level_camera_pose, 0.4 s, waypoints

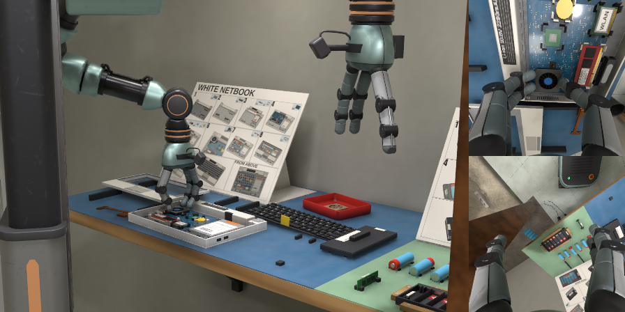R 183 163 943, 0 100 0, -21 0 98, 126, tips 0 -75 146, 12 74 147, -12 74 147. L -130 437 1556, -1 100 -1, -71 -1 -71, 36, tips 0 27 145, 12 -26 146, -12 -26 146. Base. Camera 467, 0 20 98, 100 0 0
R546541486500600500479500598126t500500500i500500500m500500500 L468609639499600499429499429036t500500500i500500500m500500500 B500500500

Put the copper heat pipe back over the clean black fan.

L468605639499600499429499429037t500501500i500499500m500499500
